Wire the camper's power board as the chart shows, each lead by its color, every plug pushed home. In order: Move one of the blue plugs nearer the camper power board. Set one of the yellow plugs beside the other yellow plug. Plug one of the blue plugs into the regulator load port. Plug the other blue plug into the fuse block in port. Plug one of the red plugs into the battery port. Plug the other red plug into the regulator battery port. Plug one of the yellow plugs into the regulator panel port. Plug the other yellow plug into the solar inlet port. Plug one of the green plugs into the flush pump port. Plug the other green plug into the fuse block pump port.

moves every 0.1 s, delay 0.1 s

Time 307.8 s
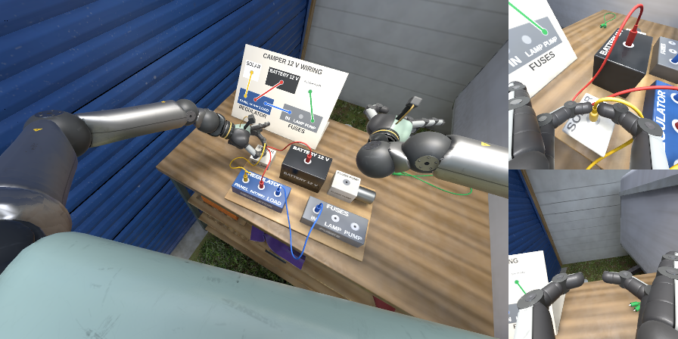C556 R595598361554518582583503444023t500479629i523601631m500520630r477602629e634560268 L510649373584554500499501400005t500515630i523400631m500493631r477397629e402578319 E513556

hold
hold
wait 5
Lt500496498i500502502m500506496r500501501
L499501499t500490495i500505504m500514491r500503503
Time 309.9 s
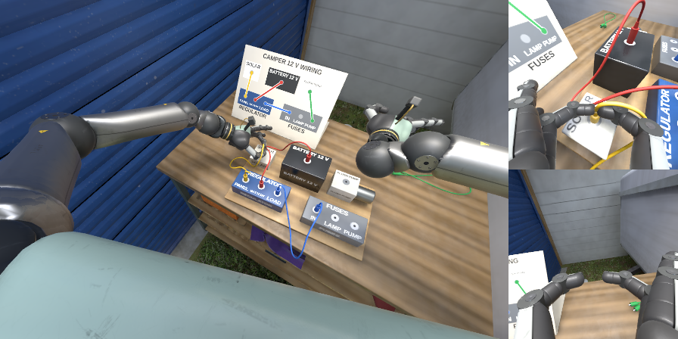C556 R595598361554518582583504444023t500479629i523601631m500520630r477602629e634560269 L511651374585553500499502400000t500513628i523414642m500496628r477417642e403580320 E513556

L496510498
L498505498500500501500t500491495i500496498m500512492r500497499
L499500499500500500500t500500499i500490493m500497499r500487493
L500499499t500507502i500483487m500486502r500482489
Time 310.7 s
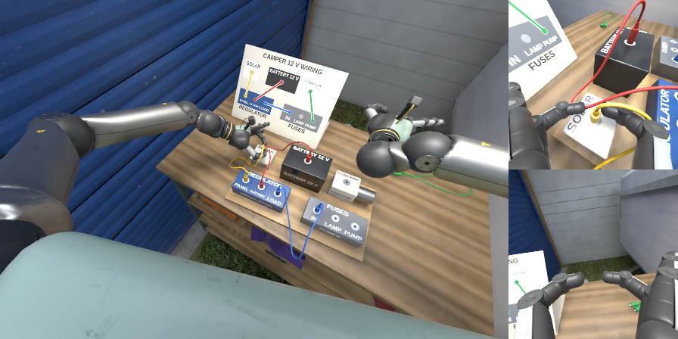C556 R595598361554518582583504444023t500479629i523601631m500520630r477602629e634560268 L510650373584554500499502400024t500521630i523399631m500479631r477399631e402579319 E513556

L486496502t500500499m500501500
L474490505i500498498
L463483508501500502500i500498498
L459475511500500505500e484475497
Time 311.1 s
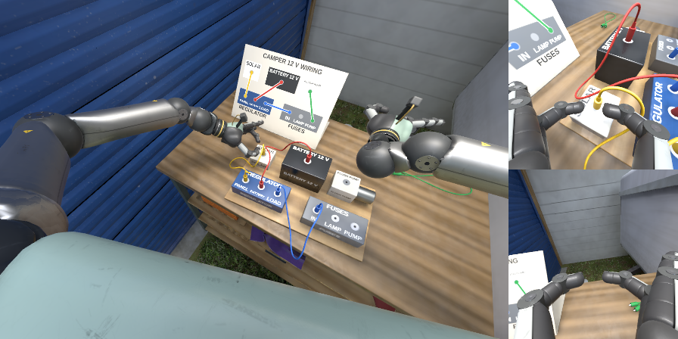C556 R595598361554518582583504444023t500479629i523601631m500520630r477602629e634560267 L502647375584554500499502400024t500522629i523402633m500480631r477397629e398578317 E513556

L461469512500500507500e487470500
L465464513500500509500i500498498
L472465510500500510500
L479469508500501508500
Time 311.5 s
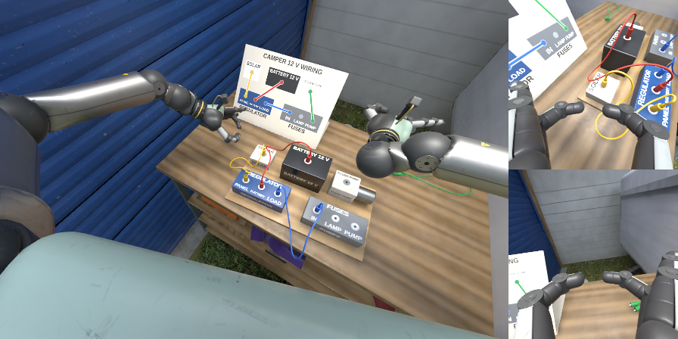C556 R595598361554518582583503444023t500479629i523601631m500520630r477602629e634560268 L486634381578563501500502400024t500522629i523404635m500480631r477397629e391566316 E513556

L485476506500501507500i500496497
L492487503
hold
Li500496496
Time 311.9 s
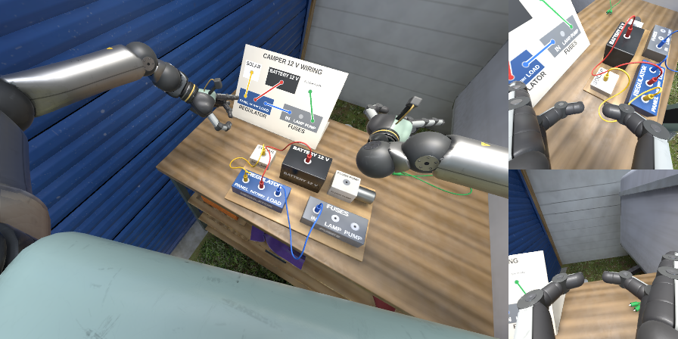C556 R595598361554518582583503444023t500479629i523601631m500520630r477602629e634560268 L480626383572569501499502400024t500522629i523402633m500480631r477397629e390558316 E513556

Li500496496
hold
hold
B498497504
B494488515
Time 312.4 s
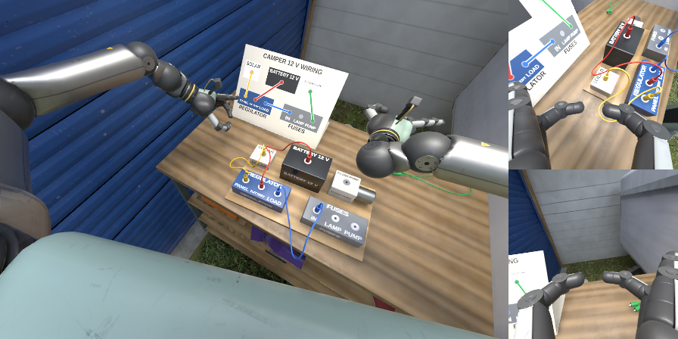C556 R595598361554518582583503444023t500479629i523601631m500520630r477602629e634560268 L480626383572569500498502400024t500522629i523401633m500480631r477397629e391558316 E513556

B487476530
B481464545
B476454556
B474449563
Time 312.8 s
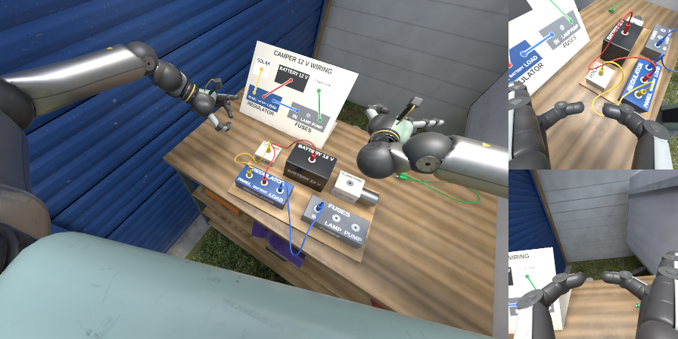C556 R595598360554518582583503444023t500479629i523601631m500520630r477602629e635560265 L481626382572569500498502400024t500522629i523401633m500480631r477397629e392558314 E513556

B473447566
B474449565
B476454559
B480461550
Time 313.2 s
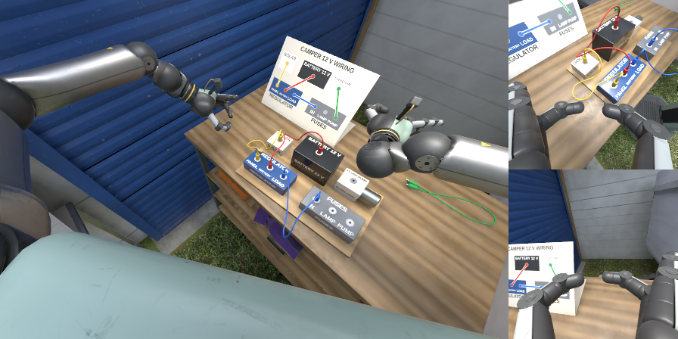C556 R595598361554518582583504444023t500479629i523601631m500520630r477602629e634560270 L480626383572569501499502400024t500522629i523401633m500480631r477397629e390558313 E513556

B485471536
B492485520
hold
hold
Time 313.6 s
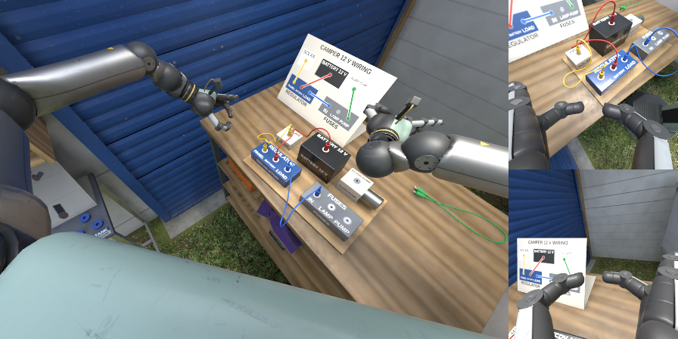C556 R594598362554518582583504444023t500479629i523601631m500520630r477602629e632560270 L479626384572569501499502400024t500522629i523401633m500480631r477397629e390558318 E513556

hold
hold
hold
hold
